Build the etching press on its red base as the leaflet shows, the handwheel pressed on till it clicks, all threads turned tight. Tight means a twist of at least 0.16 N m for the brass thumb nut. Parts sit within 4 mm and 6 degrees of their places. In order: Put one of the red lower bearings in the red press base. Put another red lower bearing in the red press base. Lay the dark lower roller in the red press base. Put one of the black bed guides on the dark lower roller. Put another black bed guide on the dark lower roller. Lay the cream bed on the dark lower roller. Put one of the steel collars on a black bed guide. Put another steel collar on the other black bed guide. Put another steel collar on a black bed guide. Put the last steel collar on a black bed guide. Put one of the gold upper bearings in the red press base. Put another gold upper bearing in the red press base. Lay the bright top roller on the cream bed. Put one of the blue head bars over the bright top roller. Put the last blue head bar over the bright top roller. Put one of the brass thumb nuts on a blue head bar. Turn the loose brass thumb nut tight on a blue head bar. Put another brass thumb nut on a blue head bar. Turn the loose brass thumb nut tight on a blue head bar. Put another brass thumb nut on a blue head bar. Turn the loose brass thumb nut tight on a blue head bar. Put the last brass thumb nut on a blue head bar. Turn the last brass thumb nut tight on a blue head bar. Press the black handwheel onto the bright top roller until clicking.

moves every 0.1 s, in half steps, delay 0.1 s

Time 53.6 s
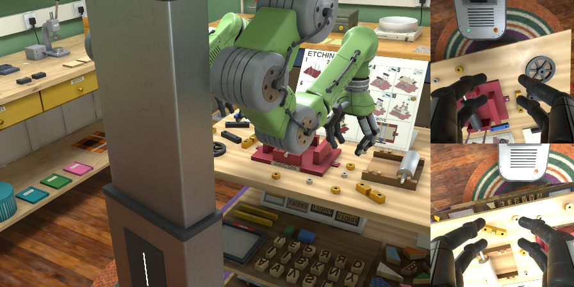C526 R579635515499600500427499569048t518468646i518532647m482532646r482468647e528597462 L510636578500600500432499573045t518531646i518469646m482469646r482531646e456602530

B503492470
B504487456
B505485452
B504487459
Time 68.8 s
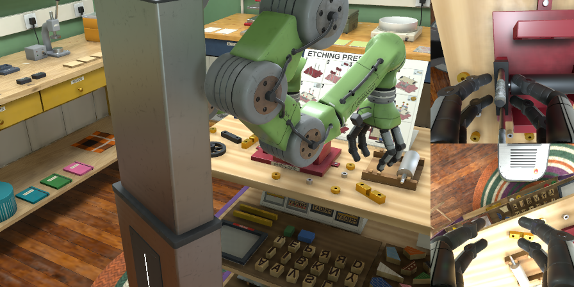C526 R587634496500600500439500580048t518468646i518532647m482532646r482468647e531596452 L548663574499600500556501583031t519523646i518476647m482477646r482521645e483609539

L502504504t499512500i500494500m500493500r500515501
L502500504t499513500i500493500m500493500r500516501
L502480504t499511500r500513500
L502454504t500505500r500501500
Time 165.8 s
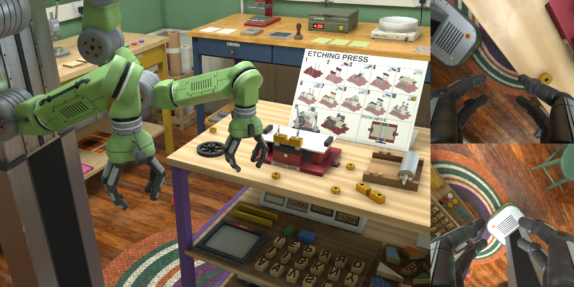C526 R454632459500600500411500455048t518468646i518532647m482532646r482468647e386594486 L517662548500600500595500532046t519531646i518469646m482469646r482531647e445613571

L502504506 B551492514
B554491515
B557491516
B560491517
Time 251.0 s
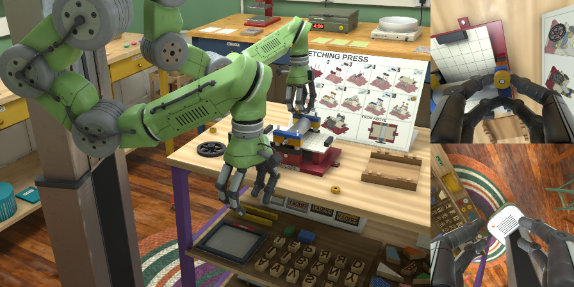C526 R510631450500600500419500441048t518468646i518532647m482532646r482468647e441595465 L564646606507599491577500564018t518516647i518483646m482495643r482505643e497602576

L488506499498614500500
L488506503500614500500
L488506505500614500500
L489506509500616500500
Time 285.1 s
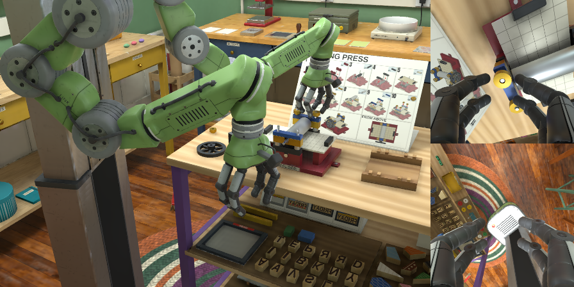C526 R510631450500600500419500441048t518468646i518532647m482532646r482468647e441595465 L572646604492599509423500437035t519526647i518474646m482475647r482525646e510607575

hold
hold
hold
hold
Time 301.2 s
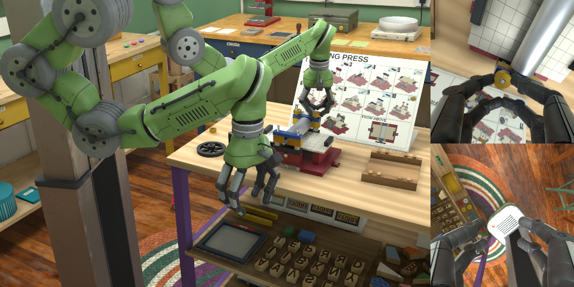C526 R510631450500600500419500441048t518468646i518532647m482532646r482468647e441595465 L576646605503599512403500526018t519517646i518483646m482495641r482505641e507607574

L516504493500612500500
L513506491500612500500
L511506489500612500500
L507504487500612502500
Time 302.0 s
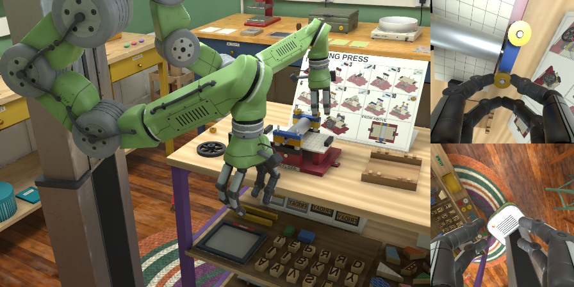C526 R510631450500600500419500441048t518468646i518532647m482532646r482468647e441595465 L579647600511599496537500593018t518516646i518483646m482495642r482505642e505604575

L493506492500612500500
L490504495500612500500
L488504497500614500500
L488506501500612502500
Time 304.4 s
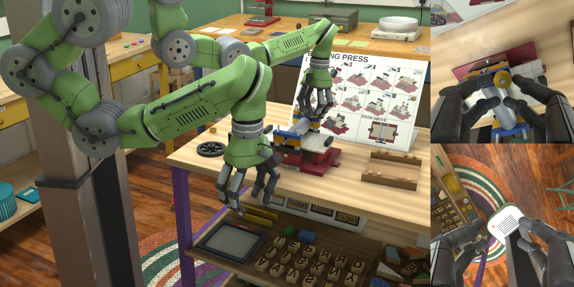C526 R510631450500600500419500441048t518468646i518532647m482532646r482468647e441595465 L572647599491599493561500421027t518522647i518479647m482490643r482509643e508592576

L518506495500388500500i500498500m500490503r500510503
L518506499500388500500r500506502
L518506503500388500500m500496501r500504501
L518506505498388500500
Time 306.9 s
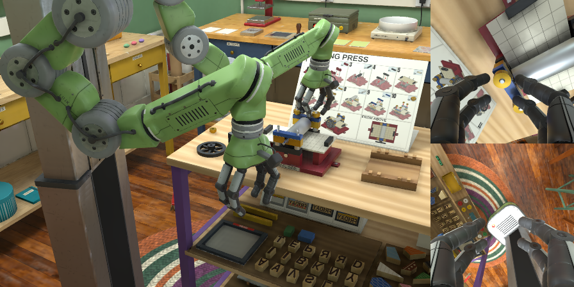C526 R510631450500600500419500441048t518468646i518532647m482532646r482468647e441595465 L573646605495599511411500455036t518526647i518474647m482475647r482524646e509607575

L506506504500520500500t500488500i500512500m500512500r500488500
L508506503500536500500t500498499i500504499m500504499r500497499
L514508505500566500500t500488494i500518492m500514493r500486493
L518508505500594502500t500478489i500532483m500526485r500474485
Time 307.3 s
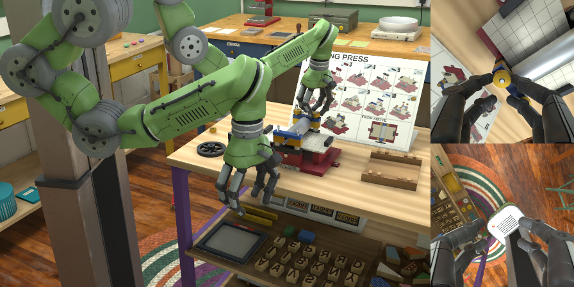C526 R510631450500600500419500441048t518468646i518532647m482532646r482468647e441595465 L573646605496599512405500469022t519518648i518480648m482485646r482514646e508607574

L518506503500606500500t500474486i500536478m500530481r500470481
L518504499500610500500i500535480m500522487r500478487
L518504495500610500500t500472486i500537479m500524486r500476486
L516504493498608500500
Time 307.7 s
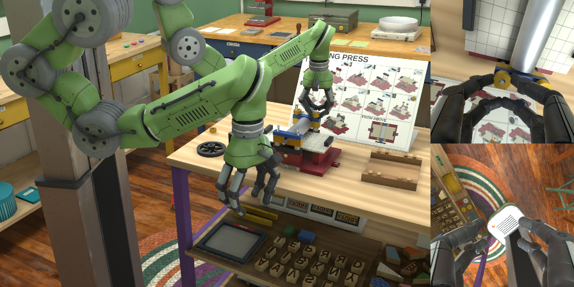C526 R510631450500600500419500441048t518468646i518532647m482532646r482468647e441595465 L577647605505599511409500542018t519517646i518483646m482495641r482505641e506607574

L513504491498608500500
L511504489500610500500
L507504487500610500500
L505504486500610500500
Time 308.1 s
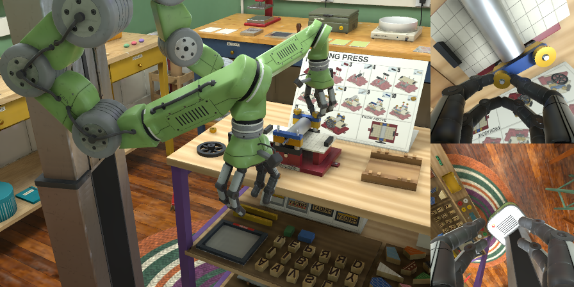C526 R510631450500600500419500441048t518468646i518532647m482532646r482468647e441595465 L579647603511599504469500595018t519516646i518483646m482495641r482505641e505607574

L501504486500608500500
L499504488498608500500
L495504488498608502500
L493504490500606500500
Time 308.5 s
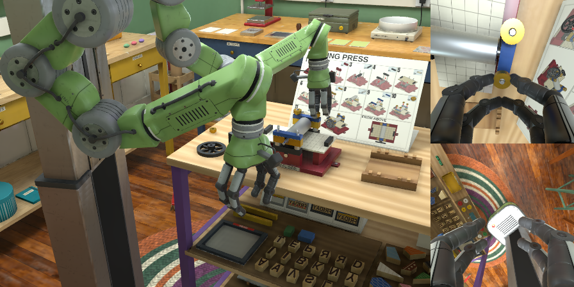C526 R510631450500600500419500441048t518468646i518532647m482532646r482468647e441595465 L579647599511599494549500587018t519516646i518483646m482495641r482505641e505604575

L494504494500588500500
L494504496500566500500
L496504498500558500500
L496504500500556502500
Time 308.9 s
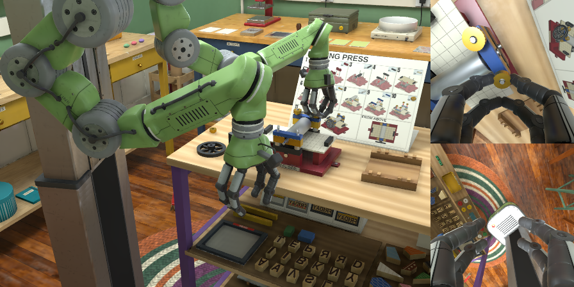C526 R510631450500600500419500441048t518468646i518532647m482532646r482468647e441595465 L577647597505599489592500540018t519516646i518483646m482495641r482505641e506601576

L496504500500554502500
L496504502500554500500
L494504502500556500500t498473486i501538478
L494504502500558500500i501538478
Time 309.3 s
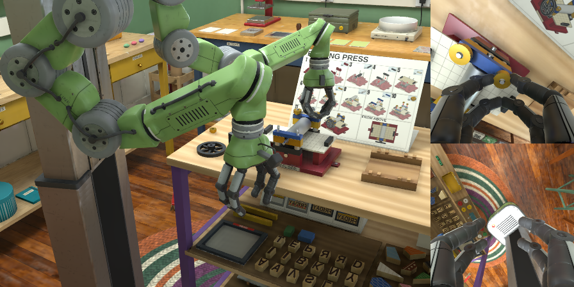C526 R510631450500600500419500441048t518468646i518532647m482532646r482468647e441595465 L575647597500599488600500499017t520516646i518483646m482495641r482505641e507599576

L496504502500556502500i501538478
L496504504500552502500i501538478
L498504504500534500500i502538478
Li502538478
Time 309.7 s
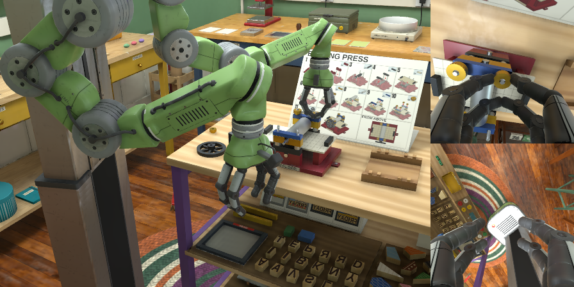C526 R510631450500600500419500441048t518468646i518532647m482532646r482468647e441595465 L573647597495599489591500460018t520516646i518483646m482495641r482505641e508596576

Li502538478
Li502538478
Li502538478
L502504502500508500500i502538478
L502504504500514500500i502538478
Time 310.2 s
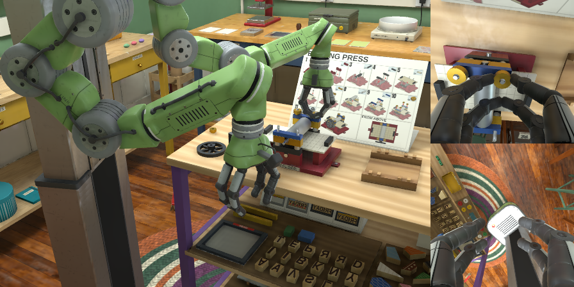C526 R510631450500600500419500441048t518468646i518532647m482532646r482468647e441595465 L573647597495599489589500455018t520516646i518483646m482495641r482505641e508595576

L500504504500526500500i502538478
L498504504500536500500i502538478
L498506502500540502500i502538478
L496504498500538502500i503536479
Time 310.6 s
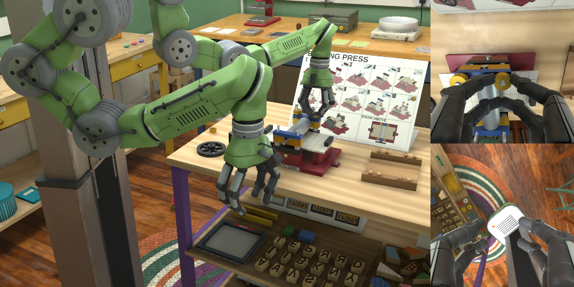C526 R510631451500600500419500441048t518468646i518532647m482532646r482468647e441595465 L573647599493599490580500440016t519516646i518484646m482495641r482505641e508594577

L496504496500524500500i503535479
Li503535479
Li503536479
Li503536479
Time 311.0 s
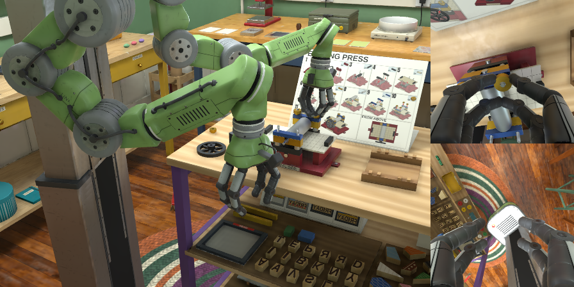C526 R510631451500600500419500441048t518468646i518532647m482532646r482468647e441595465 L573647599492599493568500427015t520516646i518485645m482495641r482505641e508593576

L498504494498502502500t499480491i502528486m500519490r500482490
Lt499493497i501510496m500507497r500493497
Lt500501500i500499500m500499500r500501500
L498504496t499501500
Lt499501500i500499500m500499500r500501500
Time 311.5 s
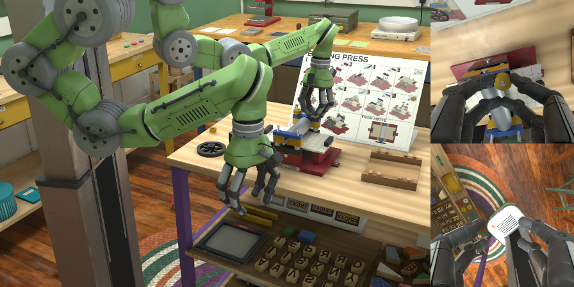C526 R510631450500600500419500441048t518468646i518532647m482532646r482468647e441595465 L572647599491599492568500426018t521517646i518483646m482494642r482506642e509593576

L502504500t499501500i500499500m500498500r500502500
Lt500504500i500496500m500492501r500508501
Lt499509500i500491500m500486503r500515503
Lt499507500i500491500m500485503r500515503
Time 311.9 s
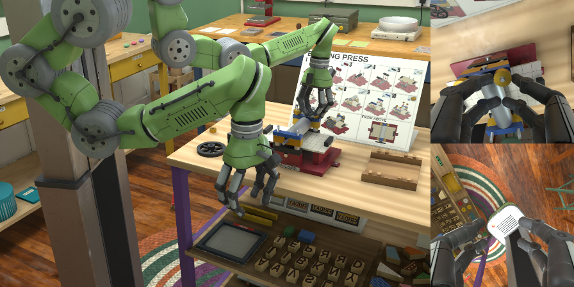C526 R510631450500600500419500441048t518468646i518532647m482532646r482468647e441595465 L571646598491599492568500426025t520521647i518480646m482490642r482509642e508593576

Lt499503500i500496500m500489503r500512503
Lm500493502
Lr500504501
hold
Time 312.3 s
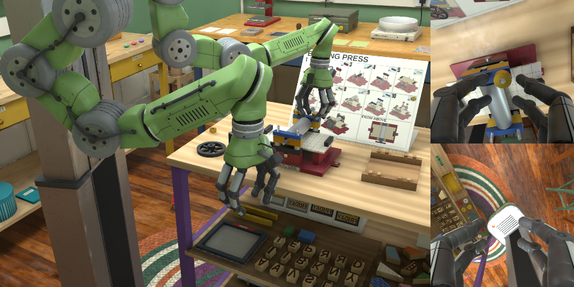C526 R510631450500600500419500441048t518468646i518532647m482532646r482468647e441595465 L572646598491599492568500426039t519527647i518473646m482475646r482525646e509593576

L504504502
Lm500499500
hold
hold
L504502504t500506500i500495500m500494500r500506500
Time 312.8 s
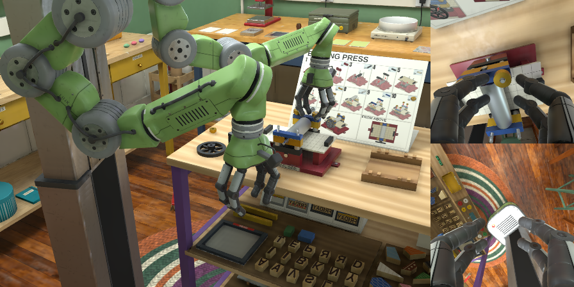C526 R510631450500600500419500441048t518468646i518532647m482532646r482468647e441595465 L572646598491599492568500426038t518527647i518473646m482473647r482526646e509593576

L502496504500498500500t500507500i500493500m500493500r500508500
L500478504500492500500
L492460507500482500500
L473452518500456500500
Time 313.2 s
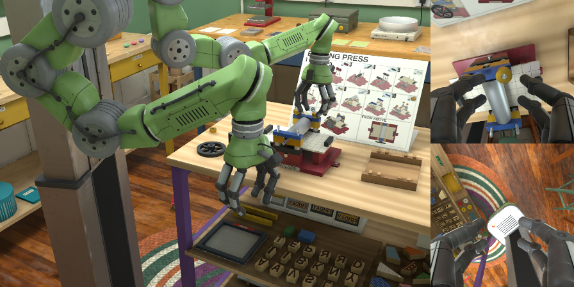C526 R510631450500600500419500441048t518468646i518532647m482532646r482468647e441595465 L571642599492599492571500429051t519533647i518467646m482467647r482533646e508592576

L456456529498428500500
L444464534498412502500
L442472536498406502500
L442490536500406502500
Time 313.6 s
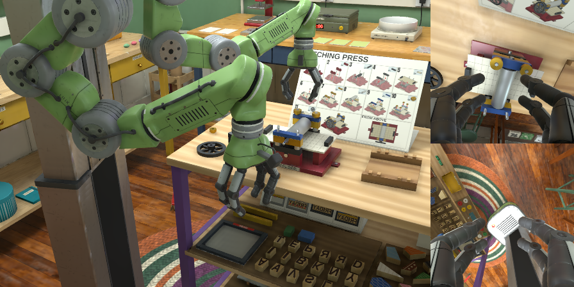C526 R510631450500600500419500441048t518468646i518532647m482532646r482468647e441595465 L561632604498599488597499476052t519534647i518466646m482466647r482534646e501591577

L442510534500406502500
L442532534498406502500
L442550534498406502500
L440560534498406502500
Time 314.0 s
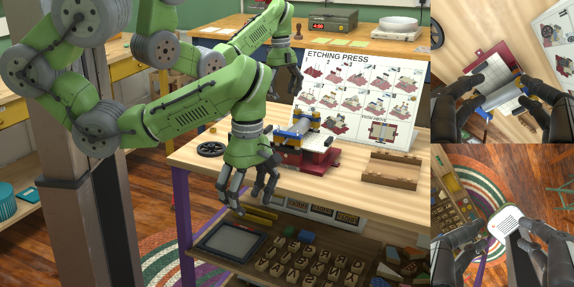C526 R510631450500600500419500441048t518468646i518532647m482532646r482468647e441595465 L548634612507599489589499545052t519534647i518466646m482466647r482534646e490598576

L440564534500406502500
L442566532500406502500
L442566532500408502500
L442564532500408502500
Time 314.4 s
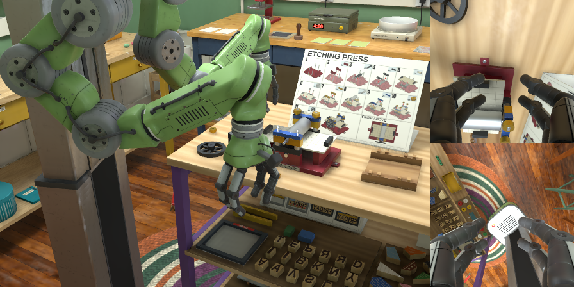C526 R510631450500600500419500441048t518468646i518532647m482532646r482468647e441595465 L534647619512599496538500592052t519534647i518466646m482466647r482534646e480612572

L444562532500408502500
L446560532500412502500
L450556530500418502500
L462544523500436500500
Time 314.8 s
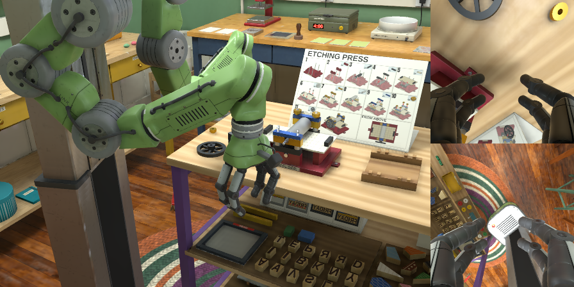C526 R510631450500600500419500441048t518468646i518532647m482532646r482468647e441595465 L522659626512599503473500596052t519534647i518466646m482466647r482534646e473619566

L475532516500456500500
L491518509500478502500
Le487470481
L502504502
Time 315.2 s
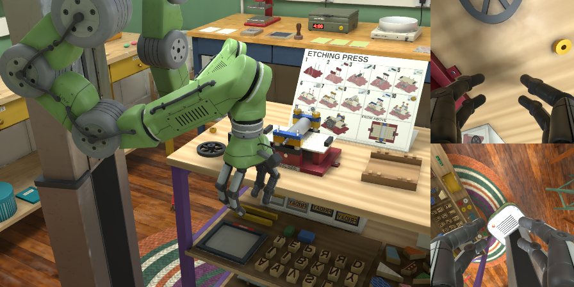C526 R510631450500600500419500441048t518468646i518532647m482532646r482468647e441595465 L517664629510599506448501585052t519534647i518466646m482466647r482534646e471620564

hold
Le487472481
Le487470481
Le487470481
L502504502
Le487472481
Le487470481
Le487470481
Le487470481
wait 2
B496501500
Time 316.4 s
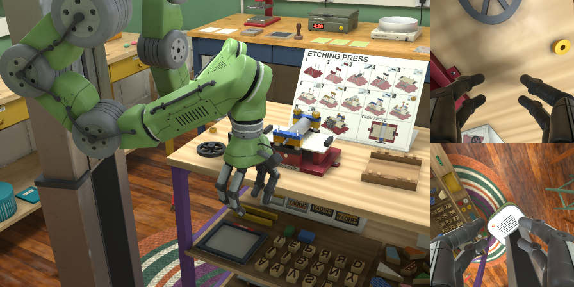C526 R510631450500600500419500441048t518468646i518532647m482532646r482468647e441595465 L516664629510599506448500585052t519534647i518466646m482466647r482534646e471620564

B485505500
B470511500
B458515499
B452517499
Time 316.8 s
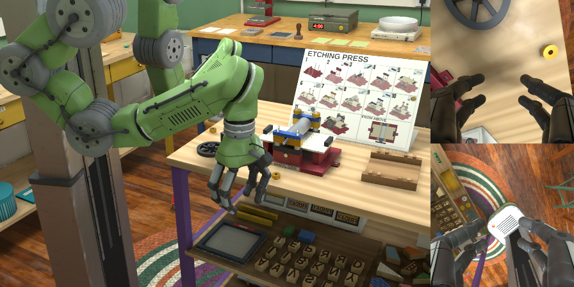C526 R504632454499600500419500441048t518468646i518532647m482532646r482468647e435595469 L510664633509599507448499585052t519534647i518466646m482466647r482534646e465620567

B453516499
B461514500
B475509500
L518506493502500502500
